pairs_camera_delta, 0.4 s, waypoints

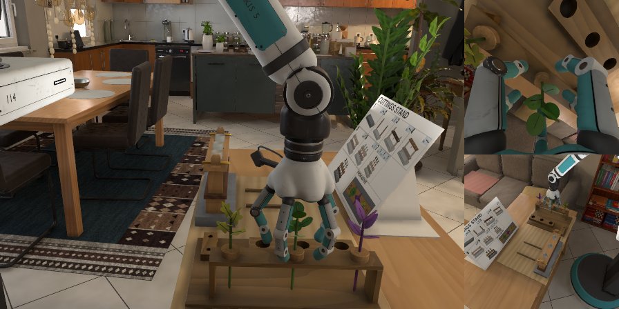R 107 143 665, -2 95 32, 97 9 -20, 78, tips 0 -47 147, 45 -15 147, 28 38 147, -27 38 146, -45 -15 147. Base. Camera 475, 2 -95 -32

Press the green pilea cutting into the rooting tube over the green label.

position x=-1 y=+19 z=+6 rotation rx=+0.0 ry=+0.1 rz=-0.2 grip=-1 thumb thumb_x=+0 thumb_y=+0 thumb_z=+0 index index_x=+0 index_y=+0 index_z=+0 middle middle_x=+0 middle_y=+0 middle_z=+0 ring ring_x=+0 ring_y=+0 ring_z=+0 little little_x=+0 little_y=+0 little_z=+0 | base forward=+0 left=+0 turn_left=+0.0
